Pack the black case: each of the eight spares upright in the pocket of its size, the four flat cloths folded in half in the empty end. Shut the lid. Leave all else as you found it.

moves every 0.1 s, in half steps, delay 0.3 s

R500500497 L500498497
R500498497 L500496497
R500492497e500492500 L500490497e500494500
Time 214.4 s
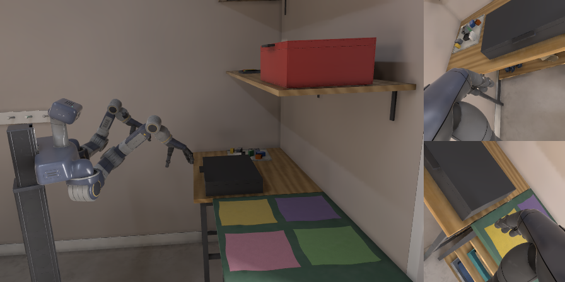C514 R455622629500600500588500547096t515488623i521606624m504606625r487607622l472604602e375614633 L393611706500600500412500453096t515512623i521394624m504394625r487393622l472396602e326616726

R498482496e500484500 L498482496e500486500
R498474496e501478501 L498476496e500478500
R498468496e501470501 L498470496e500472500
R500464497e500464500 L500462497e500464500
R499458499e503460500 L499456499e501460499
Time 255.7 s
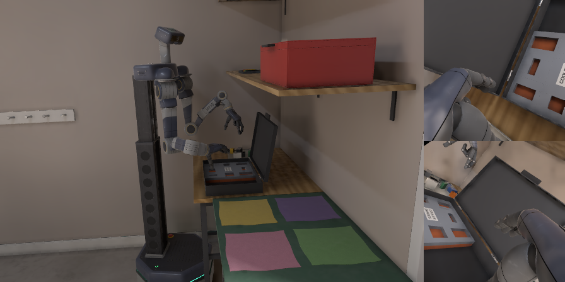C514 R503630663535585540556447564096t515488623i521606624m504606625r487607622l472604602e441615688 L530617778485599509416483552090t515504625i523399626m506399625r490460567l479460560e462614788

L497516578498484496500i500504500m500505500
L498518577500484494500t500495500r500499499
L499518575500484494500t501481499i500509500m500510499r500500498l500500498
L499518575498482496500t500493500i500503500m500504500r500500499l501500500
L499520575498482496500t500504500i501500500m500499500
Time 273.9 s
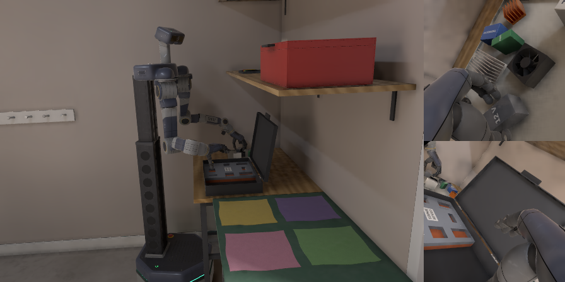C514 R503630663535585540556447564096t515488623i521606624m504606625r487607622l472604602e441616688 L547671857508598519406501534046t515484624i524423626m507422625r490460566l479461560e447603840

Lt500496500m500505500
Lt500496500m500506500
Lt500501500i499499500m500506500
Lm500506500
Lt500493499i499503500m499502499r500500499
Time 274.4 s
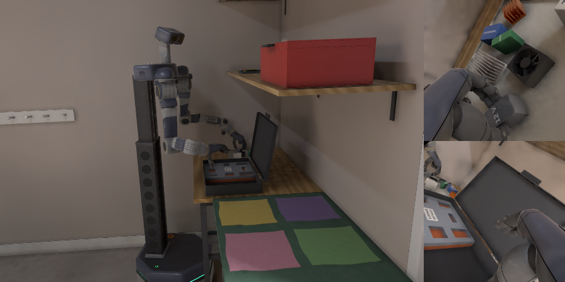C514 R503630663535585540556447564096t515488623i521606624m504606625r487607622l472604602e441616688 L547671857508598519406501534031t515478625i524433625m507431626r490460566l479461560e447603840

Lt501485497i499506499m499502498r500500497l500500498
Lt501480495i499508498m499504497
Lt501484496m500506497r500500497l501500497
Li499509497m500508497r500500497
Li499509498r500500497l501499497
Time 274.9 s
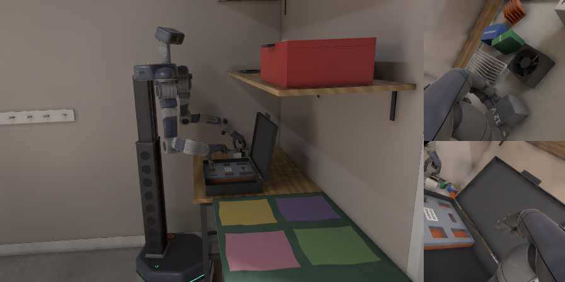C514 R503630663535585540556447564096t515488623i521606624m504606625r487607622l472604602e441616688 L547671857508598519406501534028t515477625i523434626m506433626r490460565l479461559e447603840

Lr500500497
hold
Lr500499497l500500498
L500498500e505508488
Le507516474
Lm500507498r499499498l500499498e508520467
Le508518467
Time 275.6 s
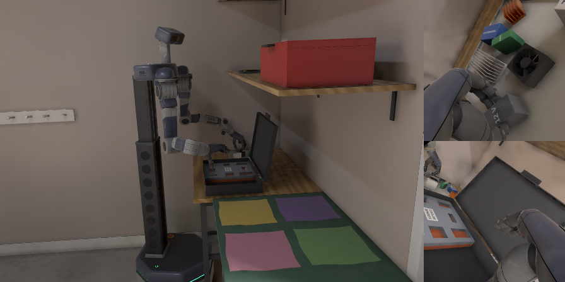C514 R503630663535585540556447564096t515488623i521606624m504606625r487607622l472604602e441616688 L547671857508598519406501534027t515476624i523434626m506433625r491460559l479460554e447603840

Le510516468
L497488500r500498499l500499499e507512474
L497470500e499506489
L499452499500502500500e496500502
L497440497500504500500
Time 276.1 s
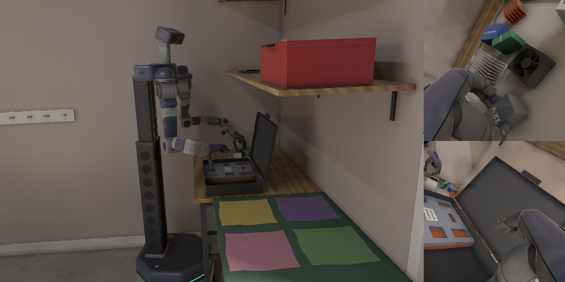C514 R503630663535585540556447564096t515488623i521606624m504606625r487607622l472604602e441615688 L548671857508598519406501534027t515476624i523434626m507433625r490459556l479459551e450608832

L494434486500508500500
L488440462501514501500
L483450441501520501500
L481462429500522500500e487512472
L481474426500522500500e490514467
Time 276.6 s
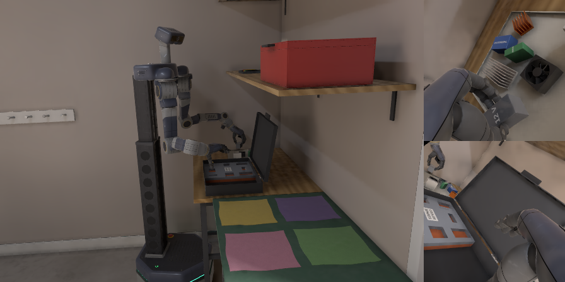C514 R503630663535585540556447564096t515488623i521606624m504606625r487607622l472604602e441615688 L547659856508598519407501537027t515476624i523434626m507433625r490457556l478458551e448608831

L482486427499522501500e491512468
L482490430499524501500
L481492429500524500500
L479494427500524500500
L478494426499524501500e495512455
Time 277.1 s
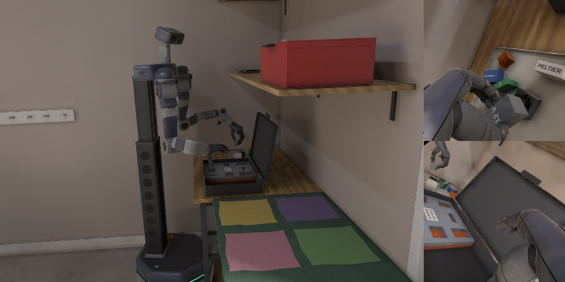C514 R503630663535585540556447564096t515488623i521606624m504606625r487607622l472604602e441615688 L543650838511598518416500555027t515476624i523434626m507433625r490457556l478458551e445611824

L478496423499524501500e498512449
L479496422500524500500
L481496423500524500500
L483496423499524501500
L485496424499524501500e494498500
